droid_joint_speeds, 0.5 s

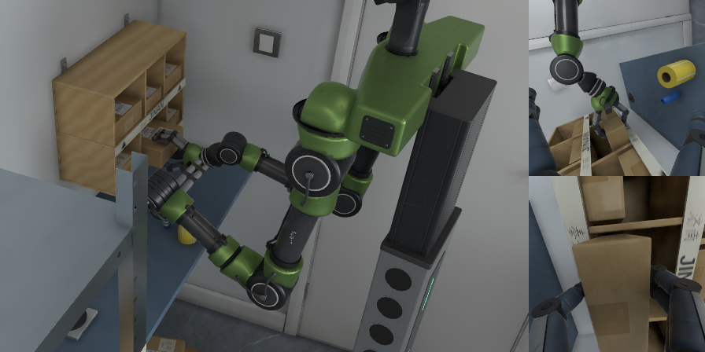R joints -17 4 105 -4 -57 6, 684 -52 220, 98 22 3, -3 -1 100, 54, tips 0 -35 144, 12 35 146, -12 35 146. L joints 6 3 119 32 -106 -88, 493 78 219, 10 -93 -35, 28 36 -89, 126, tips 0 103 127, 12 -102 129, -12 -103 128. Torso joints 640. Base. Camera -300 1294 1320, 35 -74 -57, -86 -49 11

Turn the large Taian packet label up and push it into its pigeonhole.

[0.01, -0.10, 0.17, 0.02, -0.13, -0.01, 0.48, 0.000, -0.062, 0.013, 0.000, 0.053, 0.009, 0.000, 0.053, 0.009, 0.00, 0.00, 0.00, 0.00, 0.00, 0.00, 0.00, 0.000, 0.000, 0.000, 0.000, 0.000, 0.000, 0.000, 0.000, 0.000, 0.000, 0.000, 0.000, 0.000]
